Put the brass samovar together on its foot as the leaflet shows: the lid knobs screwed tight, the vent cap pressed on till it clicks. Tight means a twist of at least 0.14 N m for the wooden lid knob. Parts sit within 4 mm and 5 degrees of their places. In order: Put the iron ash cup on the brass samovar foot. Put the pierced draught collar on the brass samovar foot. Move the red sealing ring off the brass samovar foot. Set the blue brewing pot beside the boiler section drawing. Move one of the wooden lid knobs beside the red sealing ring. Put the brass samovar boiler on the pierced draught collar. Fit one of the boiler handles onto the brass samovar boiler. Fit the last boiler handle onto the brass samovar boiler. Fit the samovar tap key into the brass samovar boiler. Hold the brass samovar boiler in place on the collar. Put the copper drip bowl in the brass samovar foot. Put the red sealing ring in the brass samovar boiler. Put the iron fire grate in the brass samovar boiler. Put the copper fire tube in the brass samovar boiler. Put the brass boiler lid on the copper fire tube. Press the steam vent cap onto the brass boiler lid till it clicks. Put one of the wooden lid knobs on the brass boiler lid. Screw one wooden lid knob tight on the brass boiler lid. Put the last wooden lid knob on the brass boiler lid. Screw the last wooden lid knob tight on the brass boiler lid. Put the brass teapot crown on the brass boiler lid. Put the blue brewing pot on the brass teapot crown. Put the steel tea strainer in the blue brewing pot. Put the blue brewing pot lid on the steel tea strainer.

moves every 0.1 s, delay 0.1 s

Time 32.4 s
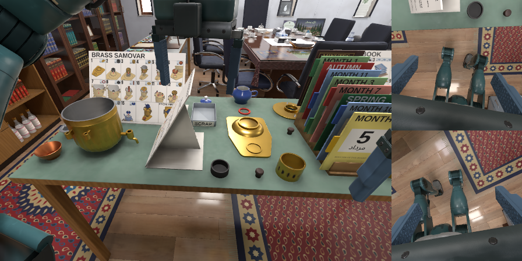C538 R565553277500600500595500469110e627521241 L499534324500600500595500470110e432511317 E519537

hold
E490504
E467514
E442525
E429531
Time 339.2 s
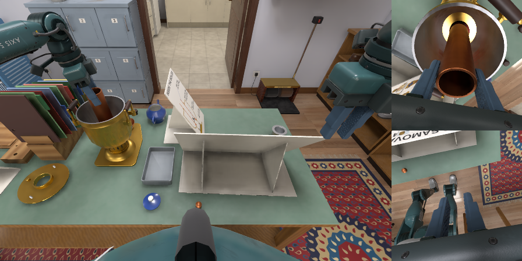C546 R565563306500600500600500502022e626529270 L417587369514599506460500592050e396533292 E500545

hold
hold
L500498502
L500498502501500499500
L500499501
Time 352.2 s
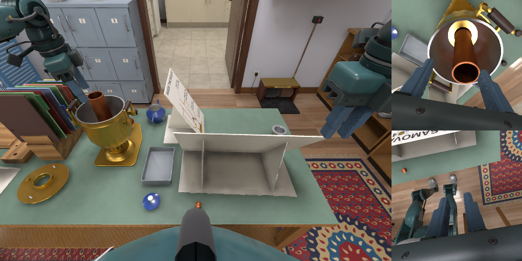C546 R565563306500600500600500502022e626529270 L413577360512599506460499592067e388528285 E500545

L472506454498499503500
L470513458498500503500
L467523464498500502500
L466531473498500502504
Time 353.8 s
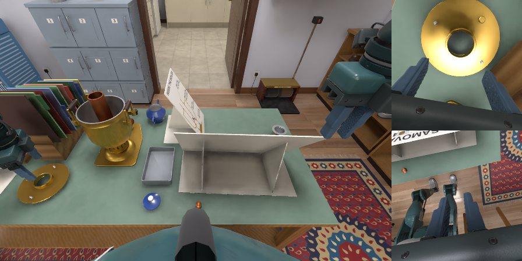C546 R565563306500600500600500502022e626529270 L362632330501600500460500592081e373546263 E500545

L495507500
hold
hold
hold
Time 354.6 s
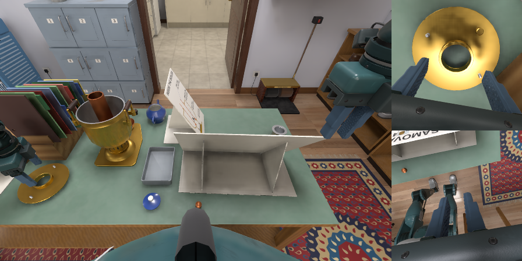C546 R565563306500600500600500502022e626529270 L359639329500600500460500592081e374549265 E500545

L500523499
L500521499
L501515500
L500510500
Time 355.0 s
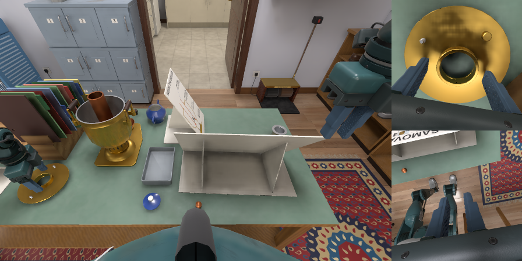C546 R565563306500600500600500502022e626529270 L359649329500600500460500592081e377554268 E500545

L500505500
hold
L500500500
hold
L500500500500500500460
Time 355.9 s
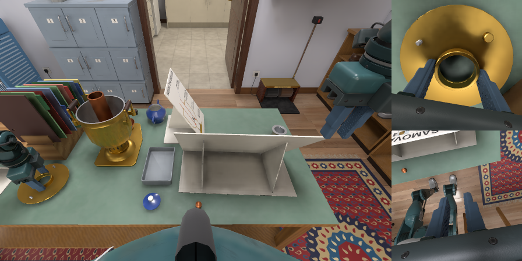C546 R565563306500600500600500502022e626529270 L359650329500600500460500592062e377555269 E500545

L500500500500500500490
L500499500500500500490
L500496500500500500490
L500491500
L500482500
L500476500
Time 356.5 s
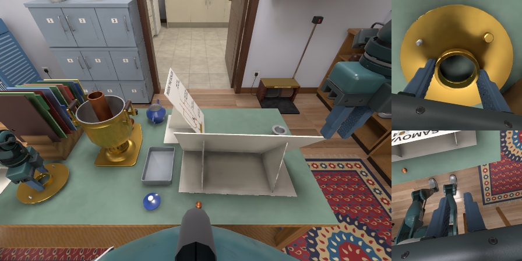C546 R565563306500600500600500502022e626529270 L359649329500600500460500592062e377554268 E500545

L500472501
L500473500
L500479500
L500487500
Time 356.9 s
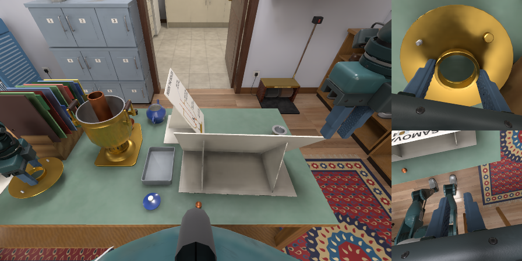C546 R565563306500600500600500502022e626529270 L359637329500600500460500592062e373548263 E500545

L500493500
L500497500
hold
hold
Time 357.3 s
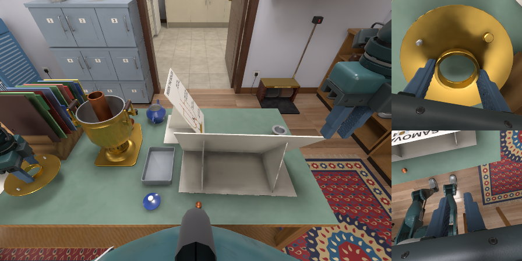C546 R565563306500600500600500502022e626529270 L359635329500600500460500592062e373548263 E500545

L504493499500503500500
L507485498500506500500e496492495
L512472496500510500500e494486489
L517462494500514500500
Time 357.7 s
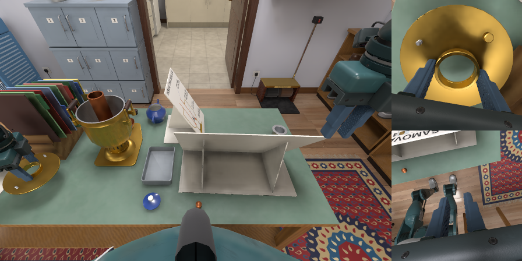C546 R565562306500600500600500502022e626529270 L361631328500600500466500594062e372545262 E500545

L521455493500517500500
L523453492500518500500
L524451493500519500500
L524451493499519500500
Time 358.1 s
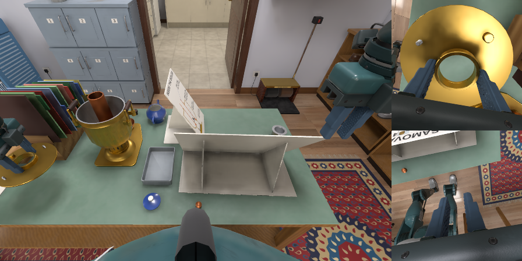C546 R565563306500600500600500502022e626529270 L371610325500600501494499600062e369540252 E500545

L524451493499519499500
L523451493500519499500
L523453494500519500500
L523456496500519500500
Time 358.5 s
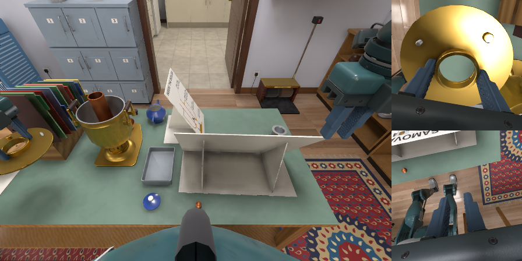C546 R565563306500600500600500502022e626529270 L380592322500600501519499598062e368538249 E500545

L522464501499519500500
L520472507499518500500
L519479513500519500500e506488517
L518484517500519499500
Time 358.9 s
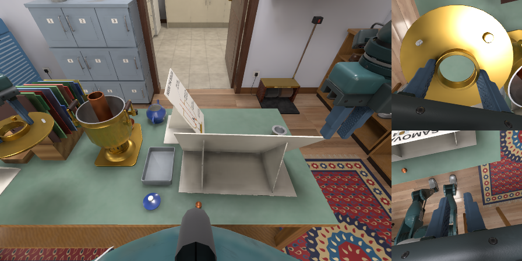C546 R565563306500600500600500502022e626529270 L390578325500600500548500588062e370534254 E500545

L516489521500519500500
L516493523500519500500
L515496525500519500500
L515498527500519500500
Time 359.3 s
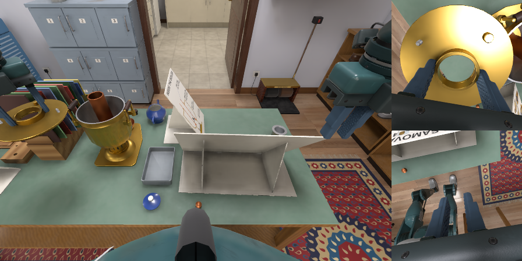C546 R565563306500600500600500502022e626529270 L396575333501600500569500573062e373531261 E500545

L515499527501518500500
L515499526501518500500
L512499521500515500500
L508499515500510500500
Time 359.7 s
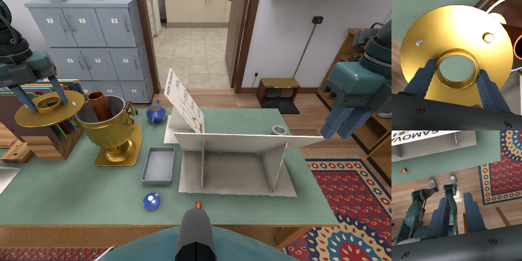C546 R565563306500600500600500502022e626529270 L401575345501600500586499552062e379529273 E500545

L504498508501505500500
hold
hold
hold
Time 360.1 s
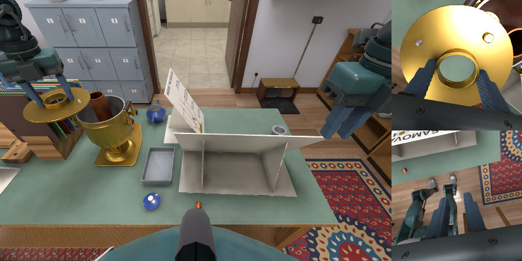C546 R565563306500600500600500502022e626529270 L403575348501600500589499546062e381529277 E500545

L504499505
L508499511
L515499521
L520500528500501500500
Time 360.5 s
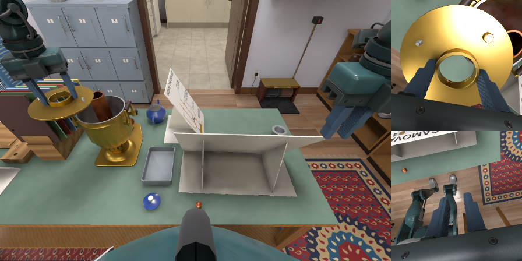C546 R565563306500600500600500502022e626529270 L405575351501600500589499546062e383529279 E500545

L523500532
L523500532
L520504527
L515508521
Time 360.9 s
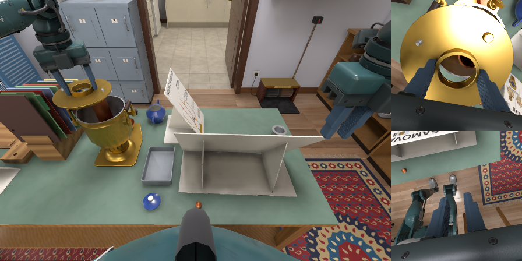C546 R565563306500600500600500502022e626529270 L414575364501600500589499545062e395528291 E500545

L507510512
L502510504500500500500
L500506500
hold
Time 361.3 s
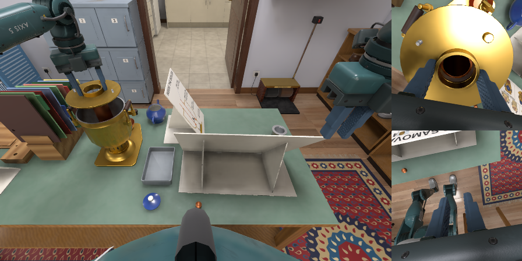C546 R565563306500600500600500502022e626529270 L417580369501600500589499545062e402530296 E500545

hold
hold
L499501500
L499503501
L499505501
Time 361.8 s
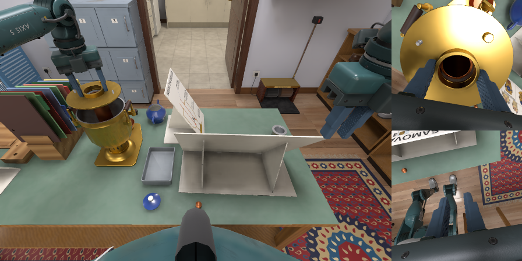C546 R565563306500600500600500502022e626529270 L417580369501600500589499545062e401530296 E500545

L501505500
L500504500
L500503500
L500503500500500501500
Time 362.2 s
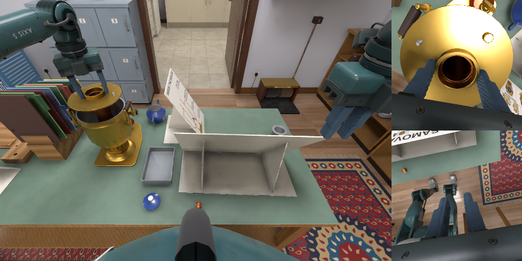C546 R565563306500600500600500502022e626529270 L417582369501600500589499545062e401531296 E500545

hold
L500501500
hold
L500501500
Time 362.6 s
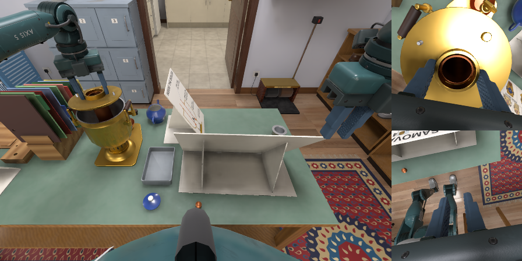C546 R565563306500600500600500502022e626529270 L417583369501600499589500545061e401532296 E500545

L500505500
L500510500
L500516500
L499523500
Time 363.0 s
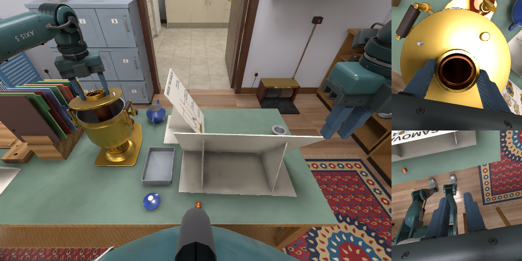C545 R565563306500600500600500502022e626529270 L417584370501600500589499545062e401532297 E500545

L499524500
L500512500
L501507499
L501506499e500498500
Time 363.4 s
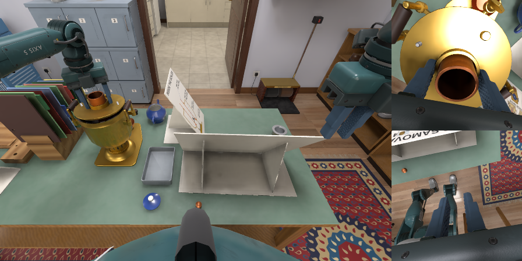C546 R565563306500600500600500502022e626529270 L417593369500600500589500545061e401536296 E500545

L500506500e500499499
L500506500
hold
hold
